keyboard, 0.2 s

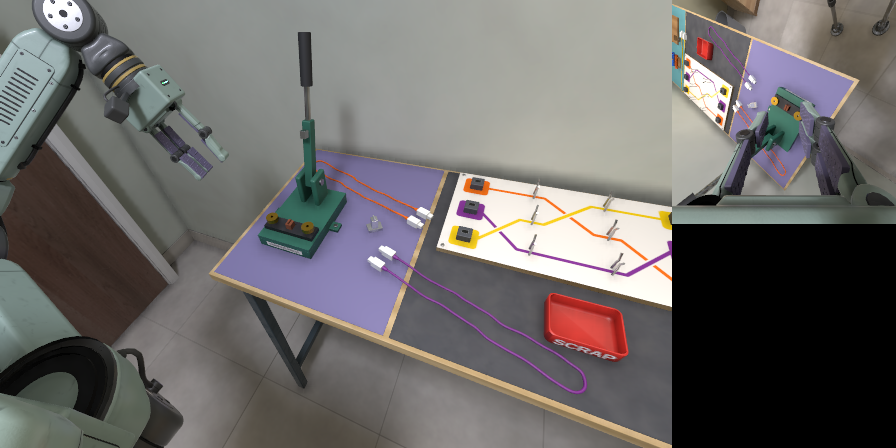R -254 287 465, 49 85 -18, -87 50 0, 40. Camera 1328, -8 71 70, 99 11 0

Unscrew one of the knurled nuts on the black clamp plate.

> d12 f27 w5 i2 e1 j5
